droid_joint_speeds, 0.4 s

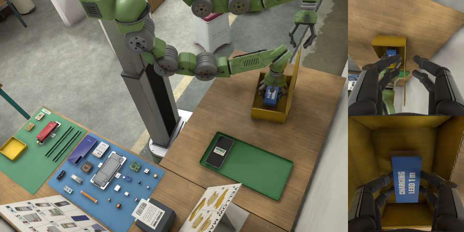R joints -21 26 31 42 44 -124 -118, 588 -2 51, -1 0 -100, -100 -4 1, 50, tips 18 -31 146, 18 35 146, -18 34 146, -18 -32 146. L joints 11 39 39 31 88 -142 -121, 659 183 217, 3 -50 -86, 100 6 0, 29, tips 19 23 147, 18 -23 147, -18 -22 147, -18 23 147. Torso joints 763. Base. Camera 636 -896 1128, -35 48 -80, 91 37 -17

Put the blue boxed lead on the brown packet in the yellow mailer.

[0.00, 0.05, -0.15, -0.03, -0.12, 0.21, -0.12, 0.72, 0.000, 0.000, 0.000, 0.000, 0.000, 0.000, 0.000, 0.000, 0.000, 0.000, 0.000, 0.000, 0.00, 0.01, -0.01, 0.00, -0.01, 0.01, -0.01, 0.77, 0.000, 0.000, 0.000, 0.000, 0.000, 0.000, 0.000, 0.000, 0.000, 0.000, 0.000, 0.000, 0.000, 0.000, 0.000, 0.000]
